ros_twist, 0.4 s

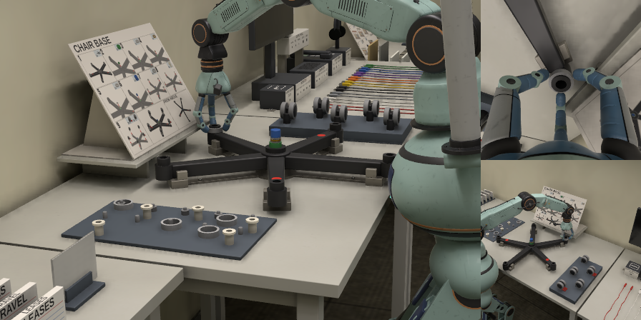R 600 -271 70, -2 0 -100, 100 1 -2, 45, tips 0 -30 147, 26 15 146, -27 16 146. Base. Camera -206 1663 582, 34 -90 -28, -94 -35 -2

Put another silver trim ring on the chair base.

twist: {linear: {x: 0.000, y: 0.000, z: 0.035}, angular: {x: 0.00, y: 0.00, z: 0.00}}
gripper: {position: 0.049}
thumb: {thumb_x: 0.000, thumb_y: -0.009, thumb_z: 0.000}
index: {index_x: 0.006, index_y: 0.003, index_z: 0.001}
middle: {middle_x: 0.000, middle_y: 0.000, middle_z: 0.000}
cmd_vel: {linear: {x: 0.000, y: 0.000}, angular: {z: 0.000}}
